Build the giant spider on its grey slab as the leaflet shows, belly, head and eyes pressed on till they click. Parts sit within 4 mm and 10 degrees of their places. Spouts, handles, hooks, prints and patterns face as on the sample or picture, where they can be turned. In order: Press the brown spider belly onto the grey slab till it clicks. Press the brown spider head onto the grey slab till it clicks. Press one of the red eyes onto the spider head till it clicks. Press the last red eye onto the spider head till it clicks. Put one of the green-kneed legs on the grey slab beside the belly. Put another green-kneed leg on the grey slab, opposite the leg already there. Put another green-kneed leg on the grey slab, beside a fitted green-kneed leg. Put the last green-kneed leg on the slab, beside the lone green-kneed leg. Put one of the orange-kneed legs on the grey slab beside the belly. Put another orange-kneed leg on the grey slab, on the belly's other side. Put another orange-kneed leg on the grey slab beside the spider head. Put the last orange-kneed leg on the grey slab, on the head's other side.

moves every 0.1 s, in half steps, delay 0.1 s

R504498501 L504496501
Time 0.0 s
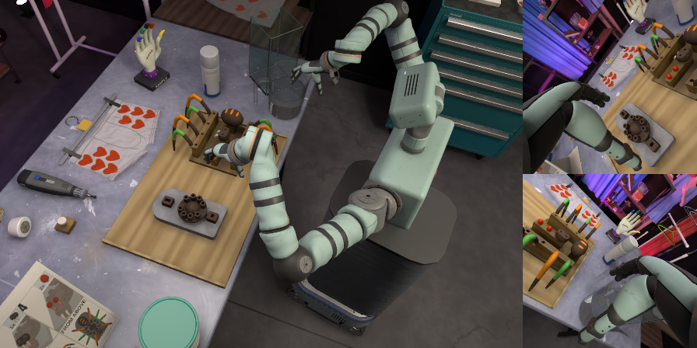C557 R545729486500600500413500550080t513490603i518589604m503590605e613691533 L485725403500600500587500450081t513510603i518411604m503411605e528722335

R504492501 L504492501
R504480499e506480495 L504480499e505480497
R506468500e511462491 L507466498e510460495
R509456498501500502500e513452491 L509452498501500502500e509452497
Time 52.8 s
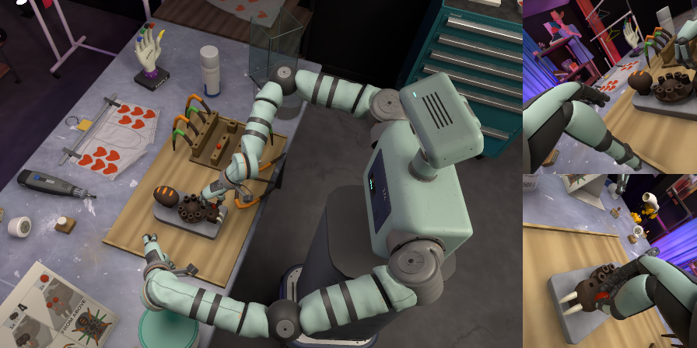C557 R474773400500600499401499484007t513528604i520548605m504549605e526707470 L443761357507592539560528425081t513510603i518411604m503410605e523730305

R502520501
R501520502
R501520502t503526488m501488494
hold
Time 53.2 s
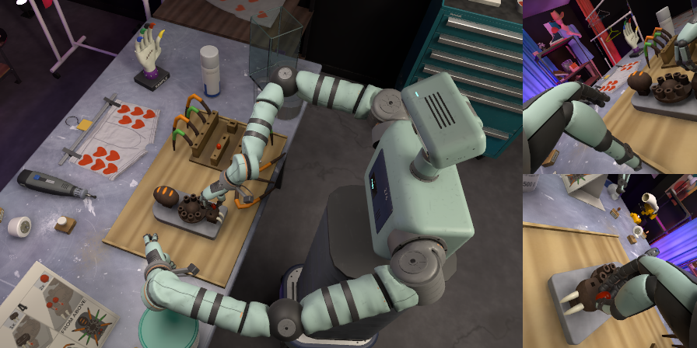C557 R474774400499600499401499484007t513528604i520548605m503549604e526708470 L444761357506592540560528425081t513510603i518411604m503410605e523730305

hold
R502504501t501514496i499494498m501494498
R502492501t499500500i500499500m500499500
R501492498t500499500i500501500m499500500
R502494499t500499500m499501500
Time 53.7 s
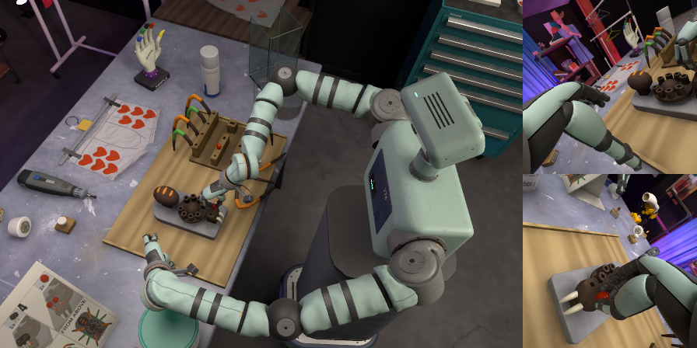C557 R474774400499600500401499484008t513528604i520549605m504549605e526708470 L443761357507592539560528425081t513510603i518411604m503410605e523730305

Rt500500499i500502500m500503500
R506490502t500499500i500503500m500503500
R504472501t500495500i500507500m501506500
R502452507t500496500i500507500m501506500
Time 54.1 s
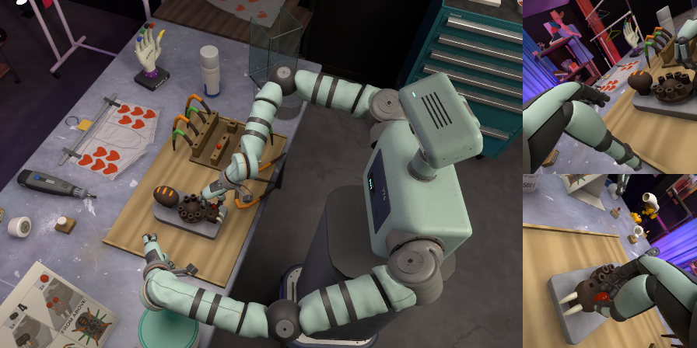C557 R474773400500600499401500484013t513525604i520551605m503552605e526707470 L443761357507592539560528425081t513510603i518411604m503410605e523731305

R502454540t500497500m502504500
R503466574m501502500
R503482599m501501500
R506496612500502500500
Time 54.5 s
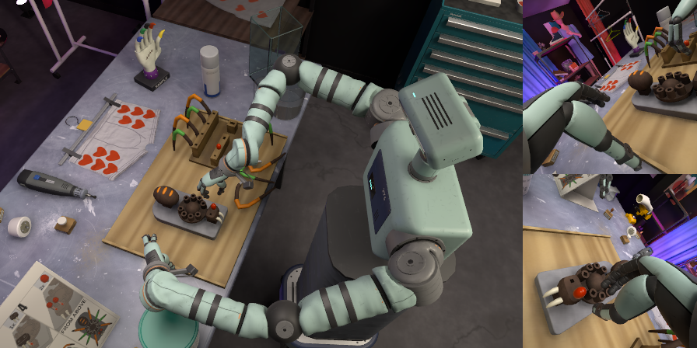C557 R474765406499600499401499484023t513521604i520557605m505557605e530702478 L443761356507592540560528425081t513510603i518411604m503410605e523730305

R505502616e553492568
R503502614502500501500
R504502612
R504502610
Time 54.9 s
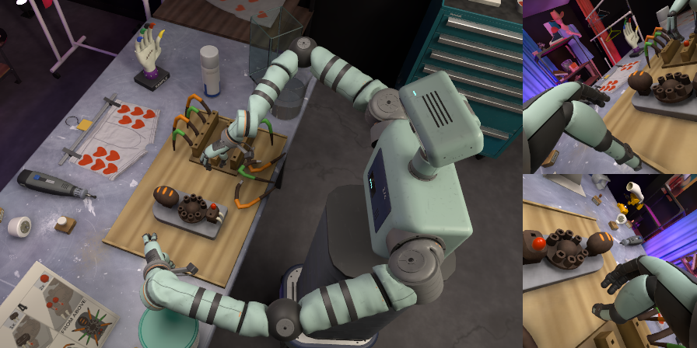C557 R474764434499600500401499484024t513521604i520558605m505558605e542700495 L443761357507592539560528425081t513510603i518411604m503410605e523730305

R502502609
R502504603
R503514574
R502524540
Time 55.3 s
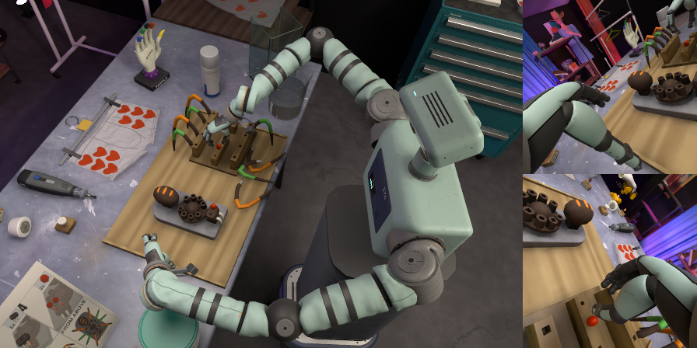C557 R474766458499600500401499484024t513521604i520558605m505558605e555699505 L443761357507592539560528425081t513510603i518411604m503410605e523730305

R501518517
hold
hold
hold
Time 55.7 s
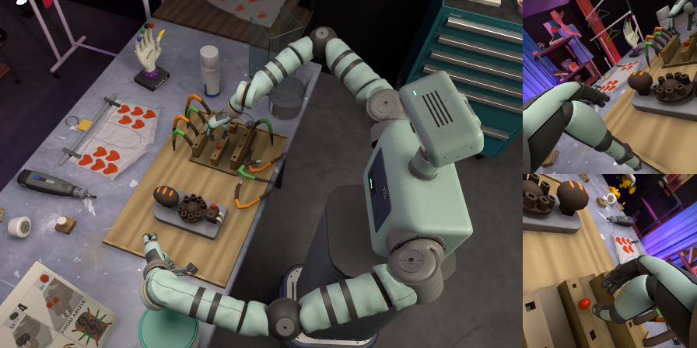C557 R474769464499600500401499484024t513521604i520558605m505558605e556701506 L443761357507592539560528425081t513510603i518411604m503410605e523730305

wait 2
R503496497
hold
R503498497
hold
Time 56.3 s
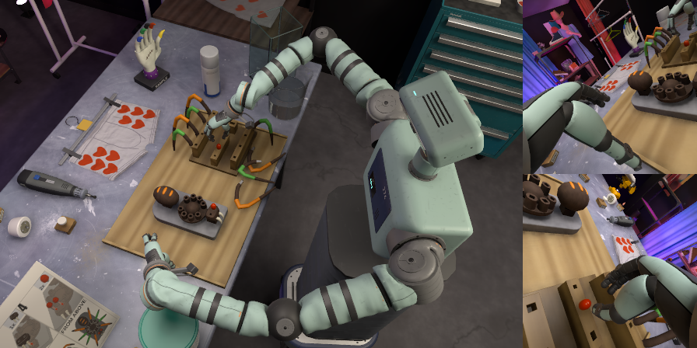C557 R474769464499600500401499484024t513521604i520558605m505558605e556701506 L443761357507592539560528425081t513510603i518411604m503410605e523730305

hold
hold
R502512499
R502530499
R502534499
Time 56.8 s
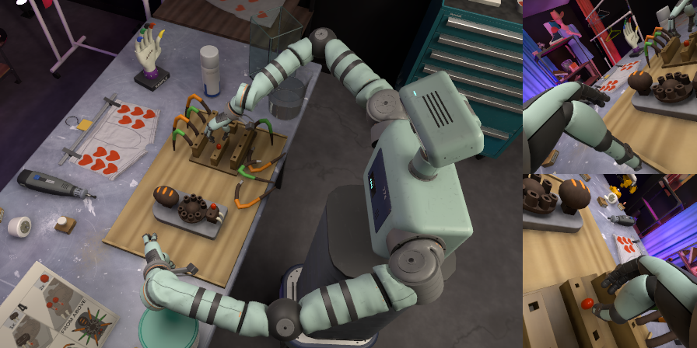C557 R474772464499600500401499484024t513521604i520558605m505558605e556701506 L443761357507592539560528425081t513510603i518411604m503410605e523730305

R502532501t500502500i500498500m500498500
R502528499t500504500i500495500m500496500
R503524497t500504500m500496500
R502510499t500504500i500495500m500496500
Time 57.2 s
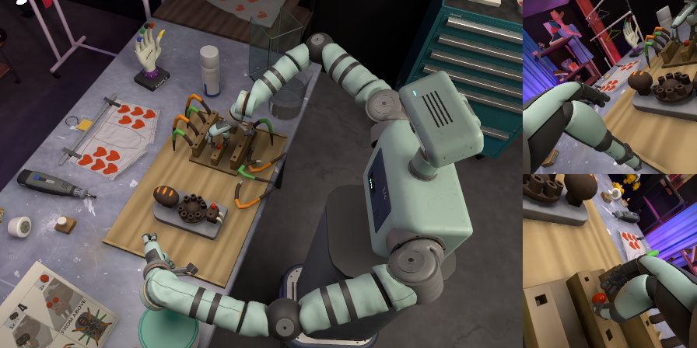C557 R474779464499600500401499484021t513522604i520556605m505556605e555706505 L443761357507592539560528425081t513510603i518411604m503410605e523730305

R502500499t500503500i500495500m500496500
Rt500503500i500495500m500495500
Rt500501500i500495500m500495500
Ri499499500m500500499
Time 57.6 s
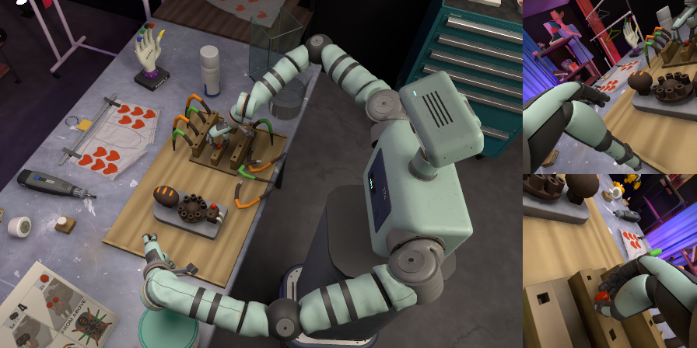C557 R474781464499600500401499484012t513526604i521550606m505551605e554707505 L443761357507592539560528425081t513510603i518411604m503410605e523730305

Rt500506499i499498499m500499499
Rt501510497i499497498m500497498
Rt501511496i499495498
R502492499t501511497i499494498m500495498
